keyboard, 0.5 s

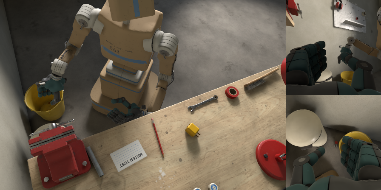R -454 1212 642, -36 88 -30, -64 0 77, 56, tips 0 -42 181, 43 40 184, 14 40 184, -14 40 184, -43 40 184. L -31 1107 542, -90 -44 0, 0 1 100, 50, tips 0 39 180, 43 -36 184, 14 -36 184, -14 -36 184, -43 -36 184. Camera 1707, 11 86 50, 99 -13 0

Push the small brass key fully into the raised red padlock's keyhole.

R> d1 f22 w1 x1 L> f22 x1
